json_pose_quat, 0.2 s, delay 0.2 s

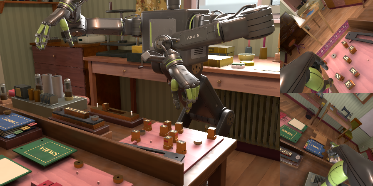R 562 -104 289, 0 0 -100, 100 0 0, 96, tips 15 -12 123, 21 106 124, 4 106 125, -13 107 122, -28 104 102. L 356 331 87, 1 -1 -100, -11 -99 1, 14, tips 15 -26 124, 15 -68 125, 7 -43 74, -10 -40 66, -22 -39 60. Base. Camera 1055 902 375, -65 -72 -25, -74 67 -3
{"right": {"position": [0.562, -0.104, 0.289], "rotation": [0.000, -0.707, -0.707, 0.001], "gripper": 0.096, "thumb": [0.015, -0.012, 0.123], "index": [0.021, 0.106, 0.124], "middle": [0.004, 0.106, 0.125], "ring": [-0.013, 0.107, 0.122], "little": [-0.028, 0.104, 0.102]}, "left": {"position": [0.356, 0.331, 0.087], "rotation": [0.007, 0.998, -0.055, 0.005], "gripper": 0.014, "thumb": [0.015, -0.026, 0.124], "index": [0.015, -0.068, 0.125], "middle": [0.007, -0.043, 0.074], "ring": [-0.010, -0.040, 0.066], "little": [-0.022, -0.039, 0.060]}, "base": [0.000, 0.000, 0.000]}

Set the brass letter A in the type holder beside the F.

{"left": {"position": [0.336, 0.419, 0.084], "rotation": [0.004, 0.996, 0.085, 0.003], "index": [0.015, -0.067, 0.125], "middle": [0.006, -0.043, 0.074], "little": [-0.021, -0.039, 0.060]}}
